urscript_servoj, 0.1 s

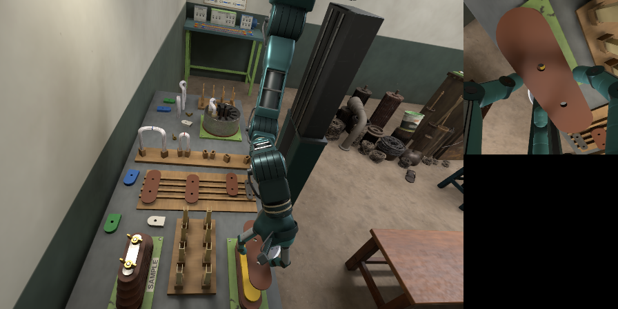R joints -81 32 83 26 -83 143, 109 516 151, -1 0 -100, 54 -84 -1, 61, tips 0 -33 153, 44 26 153, -29 16 153. Torso joints 761. Base. Camera 284 804 699, -12 -76 -64, -99 2 16
servoj([-1.4213, 0.5506, 1.4545, 0.4490, -1.4516, 2.4975])
rq_move(149)
set_thumb([0.000, -0.033, 0.153])
set_index([0.044, 0.026, 0.153])
set_middle([-0.029, 0.016, 0.153])
set_torso([0.761])
set_base([0.000, 0.000, 0.0000])

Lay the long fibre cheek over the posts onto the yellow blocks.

servoj([-1.4209, 0.5479, 1.4389, 0.4496, -1.4336, 2.4885])
rq_move(174)
set_thumb([0.000, -0.031, 0.152])
set_index([0.036, 0.020, 0.152])
set_middle([-0.025, 0.015, 0.152])
set_base([0.000, 0.000, -0.0003])
